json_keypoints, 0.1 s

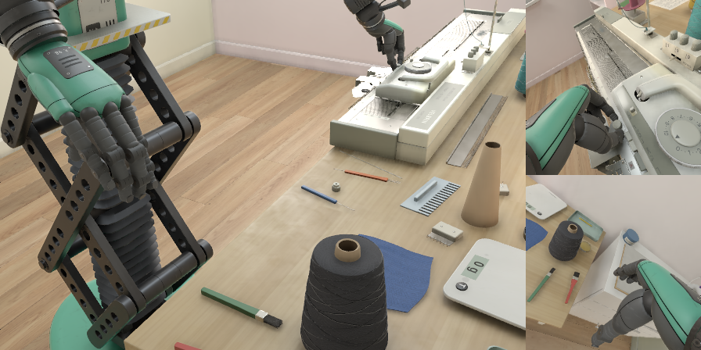R 421 -308 287, 0 0 -100, 100 0 0, 96, tips 15 -12 123, 21 106 124, 4 106 125, -13 107 122, -28 104 102. L 278 715 73, 26 0 -97, 3 -100 0, 7, tips 15 -31 124, 16 -61 125, 7 -44 74, -10 -40 66, -21 -39 59. Camera 897 -633 586, -54 68 -50, 79 61 -4
{"right": {"points": [421.2, -307.6, 407.3, 363.1, -307.6, 287.3, 479.1, -307.6, 287.3], "thumb": [15.0, -12.0, 123.1], "index": [21.1, 105.6, 124.2], "middle": [4.0, 106.3, 125.3], "ring": [-12.5, 106.7, 121.6], "little": [-28.1, 104.4, 102.2]}, "left": {"points": [246.7, 714.7, 188.9, 278.1, 701.9, 73.0, 277.2, 728.5, 72.8], "thumb": [15.0, -30.9, 123.9], "index": [15.6, -61.1, 125.2], "middle": [6.7, -44.0, 74.2], "ring": [-9.9, -40.3, 65.9], "little": [-21.4, -38.8, 59.2]}}

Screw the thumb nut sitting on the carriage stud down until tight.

{"right": {"points": [421.2, -307.6, 407.3, 363.0, -307.5, 287.4, 479.0, -307.6, 287.3]}, "left": {"points": [246.9, 715.0, 188.8, 278.2, 703.6, 72.9, 277.4, 727.6, 72.7], "thumb": [15.2, -31.9, 123.7], "index": [15.5, -57.2, 125.3], "middle": [6.6, -44.0, 74.2], "little": [-21.2, -38.8, 59.3]}}
